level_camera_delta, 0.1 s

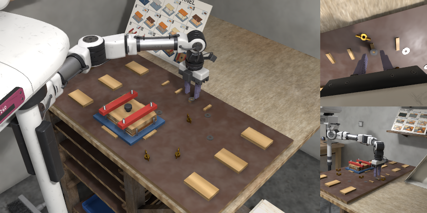R 126 907 1197, -1 100 0, 71 0 -71, 37. Base. Camera 1837, 0 63 77, 100 0 0

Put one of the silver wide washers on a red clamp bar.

R500514499500500500497
